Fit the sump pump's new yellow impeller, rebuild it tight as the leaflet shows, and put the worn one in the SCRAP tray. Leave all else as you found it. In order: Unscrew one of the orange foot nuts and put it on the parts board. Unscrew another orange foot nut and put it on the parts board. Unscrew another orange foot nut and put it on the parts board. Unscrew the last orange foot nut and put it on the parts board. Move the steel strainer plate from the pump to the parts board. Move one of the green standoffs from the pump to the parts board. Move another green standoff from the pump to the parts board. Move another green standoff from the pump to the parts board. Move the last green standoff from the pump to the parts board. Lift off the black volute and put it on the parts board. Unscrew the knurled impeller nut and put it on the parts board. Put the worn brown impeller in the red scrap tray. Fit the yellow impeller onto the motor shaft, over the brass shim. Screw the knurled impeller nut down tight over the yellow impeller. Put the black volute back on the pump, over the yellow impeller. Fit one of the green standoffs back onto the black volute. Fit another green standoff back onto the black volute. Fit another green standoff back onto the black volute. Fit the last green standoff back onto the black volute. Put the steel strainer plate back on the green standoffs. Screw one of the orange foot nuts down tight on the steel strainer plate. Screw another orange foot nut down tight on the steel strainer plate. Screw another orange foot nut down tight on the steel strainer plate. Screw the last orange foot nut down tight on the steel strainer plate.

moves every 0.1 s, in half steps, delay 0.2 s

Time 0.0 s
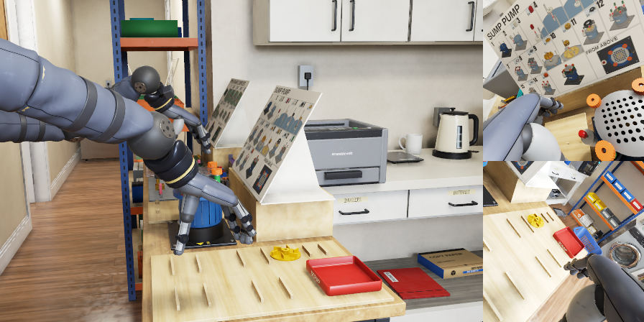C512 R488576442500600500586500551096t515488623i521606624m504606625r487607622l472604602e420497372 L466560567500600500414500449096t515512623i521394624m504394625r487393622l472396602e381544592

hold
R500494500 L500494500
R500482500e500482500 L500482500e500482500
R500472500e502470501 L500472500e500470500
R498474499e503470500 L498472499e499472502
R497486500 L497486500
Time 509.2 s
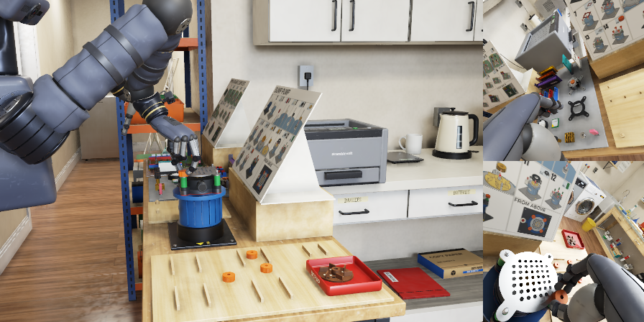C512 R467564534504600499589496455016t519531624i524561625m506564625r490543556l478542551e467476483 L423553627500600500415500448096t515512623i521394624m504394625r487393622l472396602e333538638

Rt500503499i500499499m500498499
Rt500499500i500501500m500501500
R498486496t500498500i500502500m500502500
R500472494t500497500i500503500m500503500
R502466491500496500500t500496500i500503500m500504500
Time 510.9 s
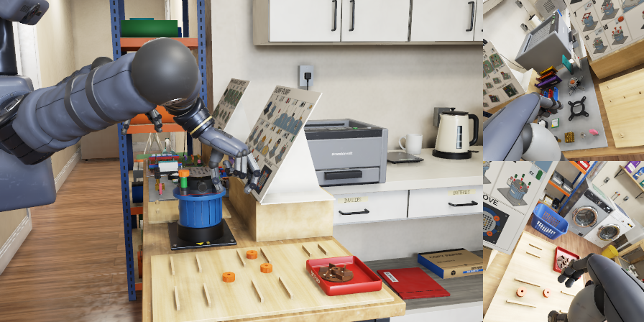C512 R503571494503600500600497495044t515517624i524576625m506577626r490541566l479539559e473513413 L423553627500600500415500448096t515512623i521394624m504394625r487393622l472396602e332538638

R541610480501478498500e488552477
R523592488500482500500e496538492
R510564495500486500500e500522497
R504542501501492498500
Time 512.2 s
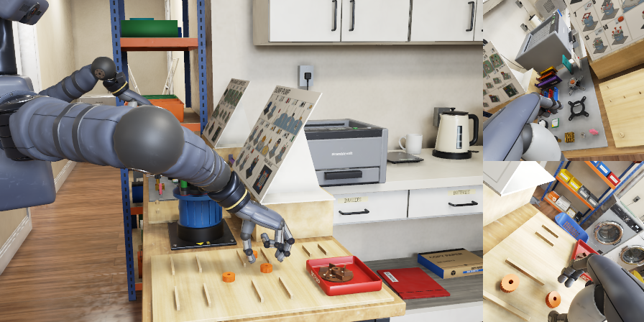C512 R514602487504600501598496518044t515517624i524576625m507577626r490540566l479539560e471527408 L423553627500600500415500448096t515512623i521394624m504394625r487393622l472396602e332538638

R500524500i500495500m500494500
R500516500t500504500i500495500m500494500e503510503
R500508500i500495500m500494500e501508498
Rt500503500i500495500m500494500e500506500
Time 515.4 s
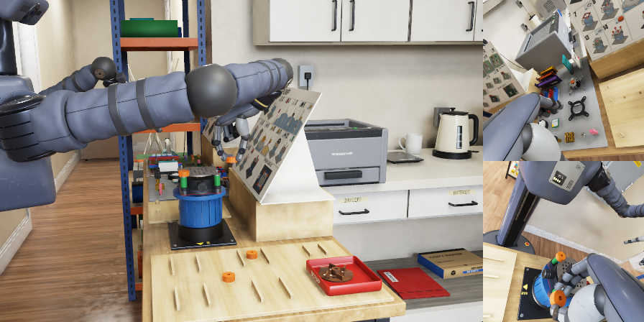C512 R494555534496600501400496506018t515527624i523560625m506560626r490543556l478542551e489513465 L423553627500600500415500448096t515512623i521394624m504394625r487393622l472396602e333538638

R469502558498430499500e464472614
R471504556500430500500e441434613
R472508558501428498500e420422619
R472510558501430498500e406436614
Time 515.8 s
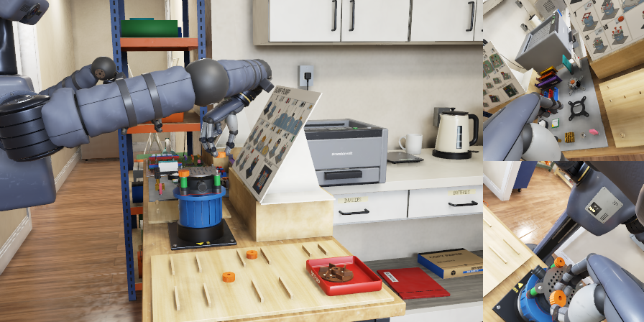C512 R487556548496600498413495451018t515527624i523560625m506560626r490543556l478542551e481506493 L423553627500600500415500448096t515512623i521394624m504394625r487393622l472396602e333538638

R481512541501442498500e426464584
R492516522501456498500e460490544
R499518507500468500500e483504520
R501516498500480500500e499508504
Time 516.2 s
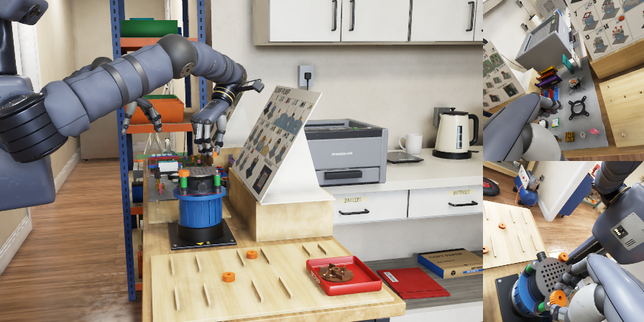C512 R483559557498600497442497418018t515527624i523560625m506560626r490543556l478542551e466498511 L423553627500600500415500448096t515512623i521394624m504394625r487393622l472396602e332538638

R500508500500490500500
hold
hold
hold
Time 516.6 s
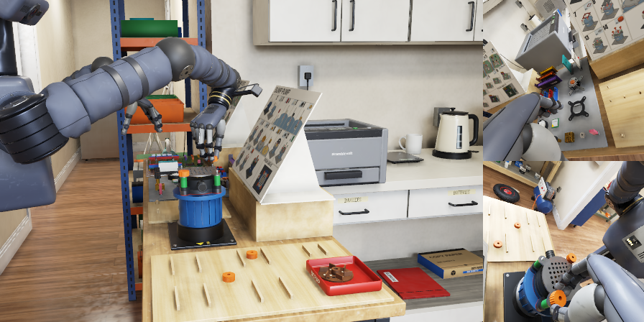C512 R483561557498600497451496413018t515527624i523560625m506560626r490543556l478542551e466499512 L423553627500600500415500448096t515512623i521394624m504394625r487393622l472396602e333538638

R500504497
R498506496503500500500t499513497m500492496e512502489
R498508496e516506490
R500508497e512510495
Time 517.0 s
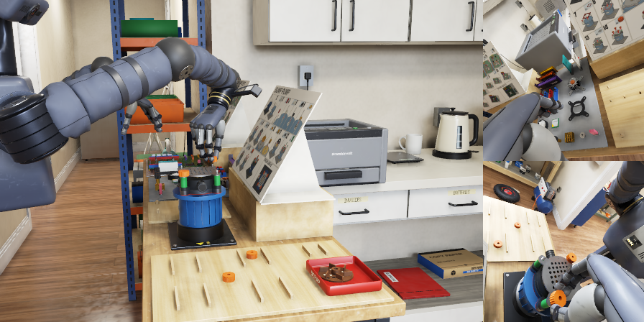C512 R482561557498600498451497413018t515526625i523560625m506560626r490543556l478542551e467499511 L423553627500600500415500448096t515512623i521394624m504394625r487393622l472396602e333538638

R500508500e507510498
R500506500e507510498
R500506500e507510498
R500506500e506510500
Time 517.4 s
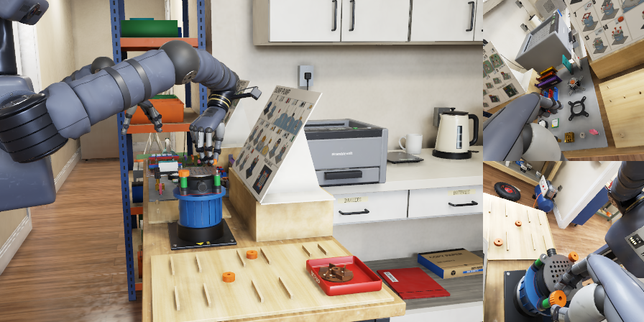C512 R483563557498600498451497413018t514526625i523559625m506559625r490543556l478542551e469501510 L423553627500600500415500448096t515512623i521394624m504394625r487393622l472396602e332538638

R500504500e503506500
Re501502498
hold
hold
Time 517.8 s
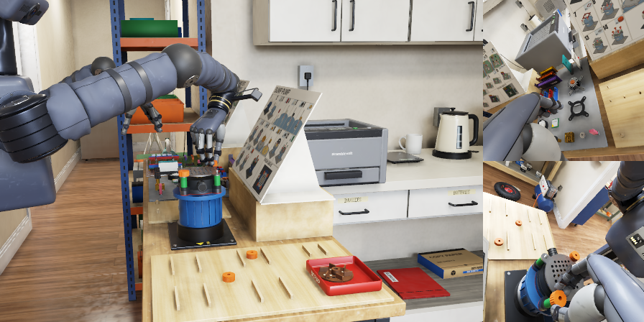C512 R483564557498600498451497413018t515526625i523560625m506559625r490543556l478542551e469503510 L423553627500600500415500448096t515512623i521394624m504394625r487393622l472396602e333538638

R499502502500546500500e521522484
R500504503500592500500e546544458
R502504501500608503500
R503504503502610501500e557532417
R502504501500610500500e557530399
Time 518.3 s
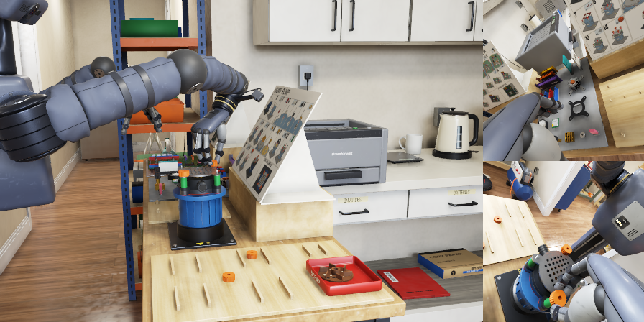C512 R483564557498600499418497442018t514527625i523560626m506560625r490543556l478542551e477508502 L423553627500600500415500448096t515512623i521394624m504394625r487393622l472396602e332538638

R503502500500610500500e550528385
R503502500502610501500
R503502500502612501500
R503502500502612501500
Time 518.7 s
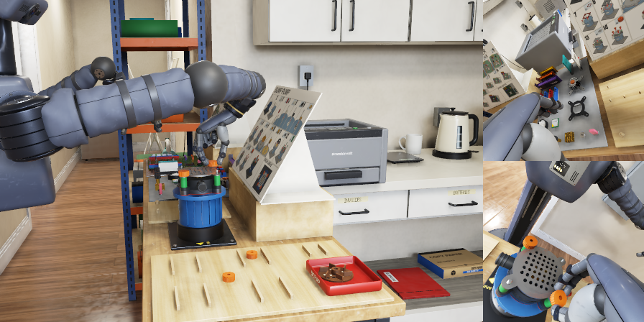C512 R482564557498600501405498531018t514527624i523560626m506560625r490543556l478542551e487513478 L423553627500600500415500448096t515512623i521394624m504394625r487393622l472396602e332538638

R503504497502608501500
R503502497504600501500e488448422
R503502497503590500500t502512497
R501502496502580501500
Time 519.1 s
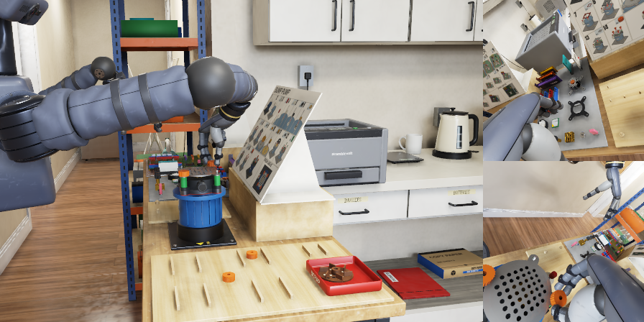C512 R483564558499600503448497586018t513527624i523560626m506560625r490543556l478542551e487506458 L423553627500600500415500448096t515512623i521394624m504394625r487393622l472396602e332538638

R500504497502568501500e456402505
R500504497500560500500
R498504499498558499500
R498502496498554499500e413390568
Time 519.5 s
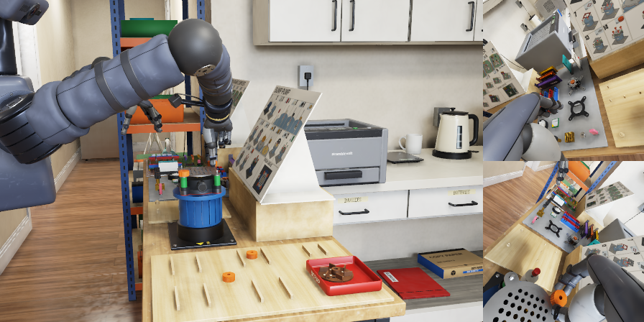C512 R483564558500600505503495600018t514527624i523560626m506561625r490543556l478542551e478485458 L423553627500600500415500448096t515512623i521394624m504394625r487393622l472396602e333538638

R500502494500548500500e432430552
R500504494499542502500t504512497m500490496e462466533
R500504494497542500500e487490518
R498504496498542499500e505506510
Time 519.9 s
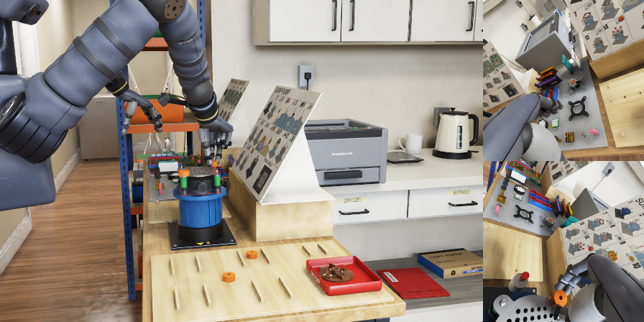C512 R483564558501600504543496590018t513528624i523560626m506561625r490543556l478542551e465470469 L423553627500600500415500448096t515512623i521394624m504394625r487393622l472396602e333538638

R497504497498552499500e517518511
R497504497500578500500e526532528
R497504497500600500500e531546550
R496504499500608500500e518544575
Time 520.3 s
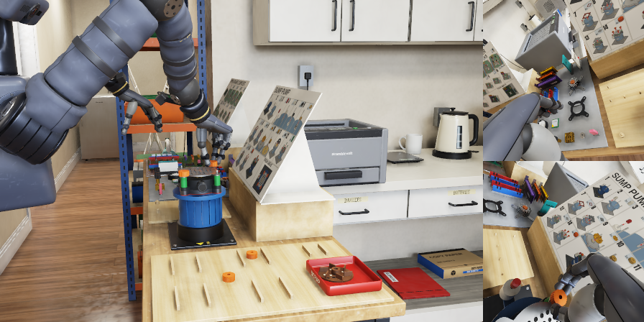C512 R483564558503600503577496563018t515528624i524561626m507561625r490543556l478542551e468473472 L423553627500600500415500448096t515512623i521394624m504394625r487393622l472396602e333538638

R497502500500610500500e514552585
R496502502497610500500e520572585
R497504500499610502500
R497504500499610502500
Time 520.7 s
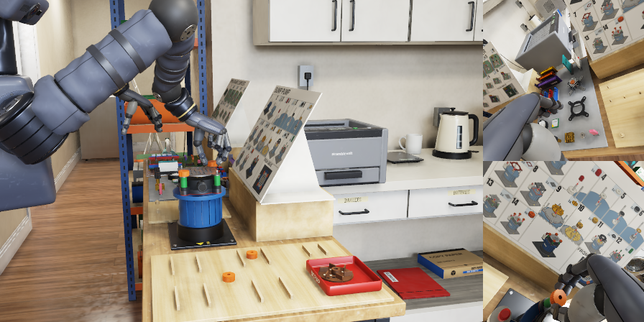C512 R483564557504600501600496496018t515528624i524561626m507561625r490543556l478542551e473485488 L423553627500600500415500448096t515512623i521394624m504394625r487393622l472396602e333538638

R496502502497610500500e472530579
R496504502499610502500
R497504503500600500500
R497502503500578500500t500511497i499493497e503548531
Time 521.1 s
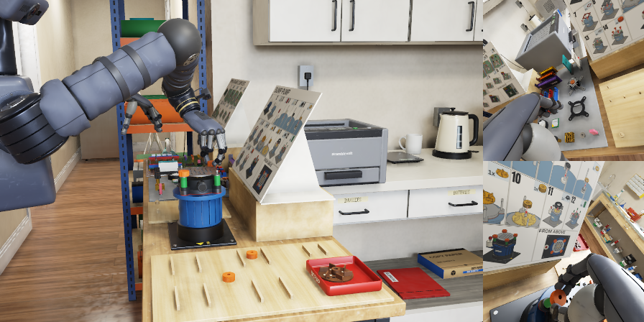C512 R483564557503600498564496424018t516528624i524561626m507560625r490543556l478542551e469493504 L423553627500600500415500448096t515512623i521394624m504394625r487393622l472396602e333538638

R497502503500562500500
R499504502499556502500e482504524
R497504503499546502500e459470530
R499502504500524500500i499495499
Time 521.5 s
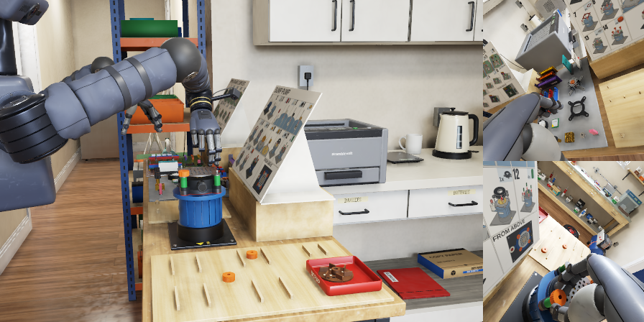C512 R483564557501600496512496401018t516527624i524560625m507560625r490543556l478542551e468499510 L423553627500600500415500448096t515512623i521394624m504394625r487393622l472396602e333538638

hold
hold
hold
R500502503500498500500t500507499i499496499m499494498
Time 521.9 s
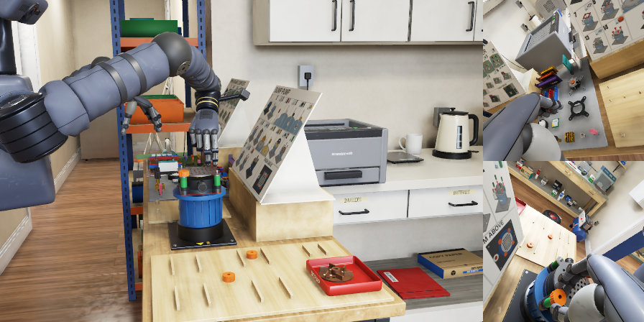C512 R483564557500600496496496400018t516527624i524561625m507560625r490543556l478542551e465497512 L423553627500600500415500448096t515512623i521394624m504394625r487393622l472396602e332538638

R500502503500492500500t500501500i500499500m500499500
R499502502500474500500t500499500i500501500m500501500e509502489
R499504502500452500500t500497500i500502500m500502500e521506478
R500504503500424500500t500496500i500503500m500503500e522494468
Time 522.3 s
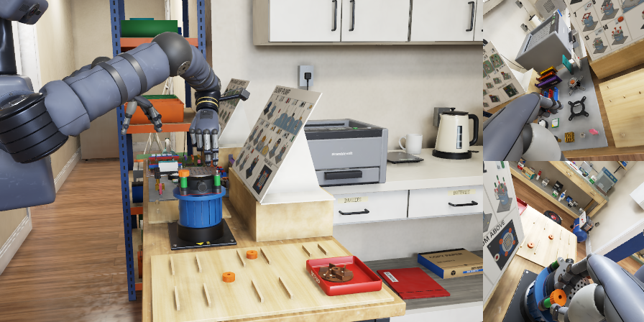C512 R483564557500600496501496400020t516527624i524562626m507561625r490543556l478542551e465496511 L423553627500600500415500448096t515512623i521394624m504394625r487393622l472396602e332538638

R502500501501400498500t500496500i500507500m500507500r500499501l500499501
R500498500501388498500t499499500i499507499m500508499r500499502
R498498499500388500500t499501500i499504499r500498506l501498505
R500498497500388500500m500502500r500499504l501499504
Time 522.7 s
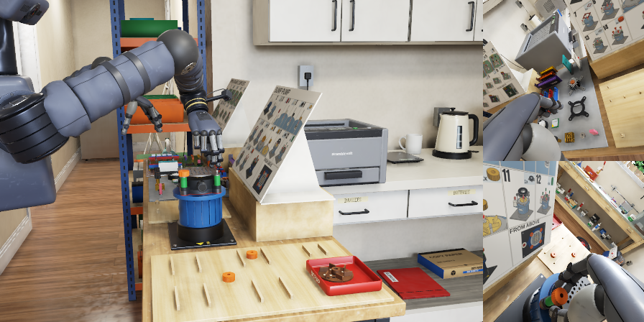C512 R483565558503600497560496420030t516523624i524568626m507567625r490542556l478541551e470492502 L423553627500600500415500448096t515512623i521394624m504394625r487393622l472396602e332538638

R500498497500388500500i500499500l501499506
R500500497500388500500m500499500r500500502e533490405
R498500499500388500500m500499500l500499503
R500498497500390500500r500500502e534516392
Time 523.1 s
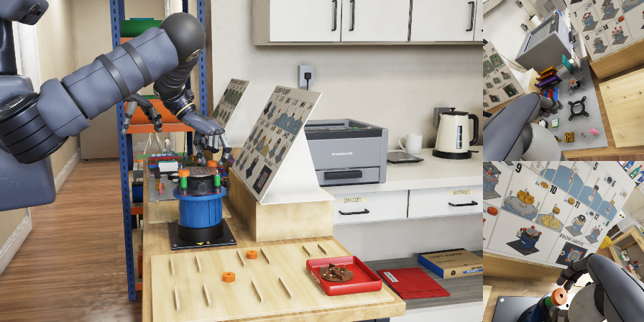C512 R483564558504600500600496494031t515524624i523570625m507571625r490541561l479540557e476488483 L423553627500600500415500448096t515512623i521394624m504394625r487393622l472396602e332538638

R503500497500392500500r500500502l500500501
R504500498500402500500r500500502e522532409
R504502498502414501500r500500502
R503500500502422501500
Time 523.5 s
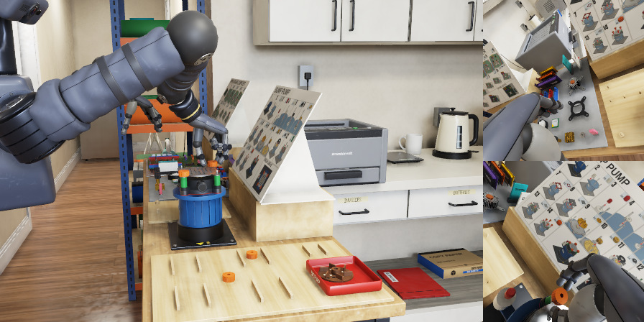C512 R482564557503600502571496570031t515524624i524569625m507570625r490541564l478539559e482493462 L423553627500600500415500448096t515512623i521394624m504394625r487393622l472396602e332538638

R503500500502428501500e511530465
R503500500502432501500e515542476
R504500501502434501500e524576487
R503502500500430500500e528604498
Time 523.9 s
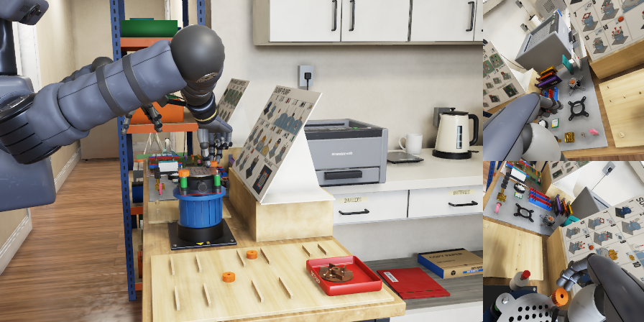C512 R482564557502600504521496598031t515524624i524569625m507570625r490541565l478539559e485501453 L423553627500600500415500448096t515512623i521394624m504394625r487393622l472396602e332538638

R503502500498424499500e524614518
R503502500500418500500e516604540
R500502500499408502500 Le497498500
R500500500498398499500e502540588
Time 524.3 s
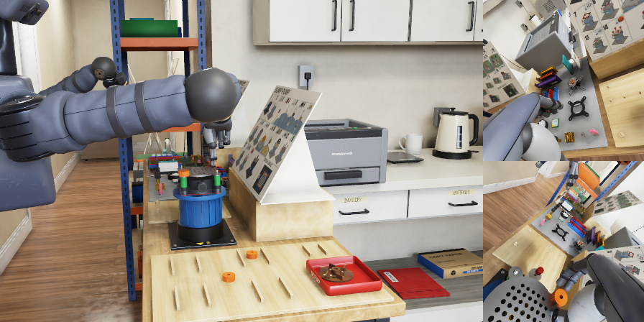C512 R483564557500600504466496594031t515524624i524569625m507570625r490541565l478539559e490523456 L423553627500600500415500448096t515512623i521394624m504394625r487393622l472396602e333539638

R500498503498390499500
R499502502498388499500e481498618 Le500502500
R500500503498386499500
R499498502498388499500e463470621
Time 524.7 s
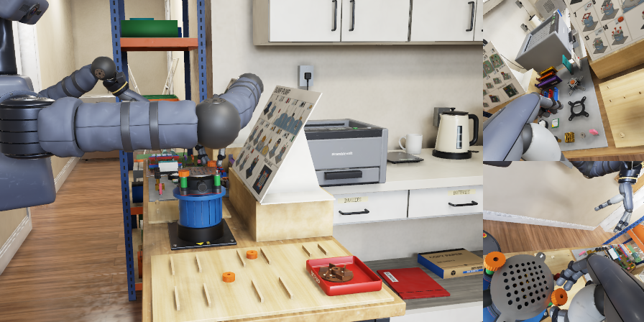C512 R483564557496600502410496543031t515524624i524569625m507570625r490541565l478539559e489528477 L423553627500600500415500448096t515512623i521394624m504394625r487393622l472396602e332538638

R497498503498406499500e461458593
R499498502498426496500e463442568
R500500500498434496500e459428557
R500498500500434497500e451416558
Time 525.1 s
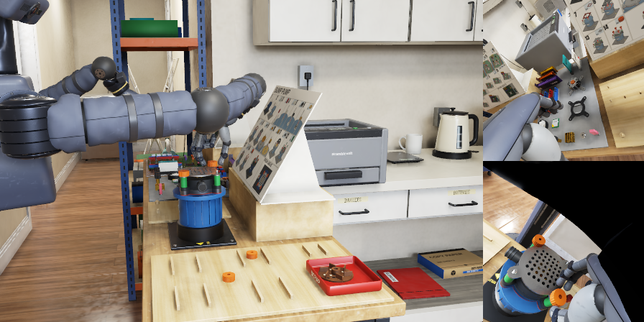C512 R482565558496600499407496463031t515524624i524569625m507570625r490541565l478539559e481520498 L423553627500600500415500448096t515512623i521394624m504394625r487393622l472396602e332538638

R500496500498432499500e441420557
R501496498498428499500e443438552
R503498500500438497500e460462532
R501500498500466500500
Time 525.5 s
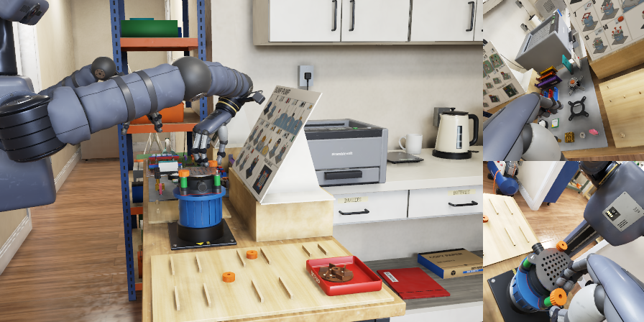C512 R483564558497600497432496426031t515524624i524569625m507570625r490541565l478539559e470504510 L423553627500600500415500448096t515512623i521394624m504394625r487393622l472396602e332537638

R501500498500490500500
hold
hold
Rt500505500i500496500m500496500
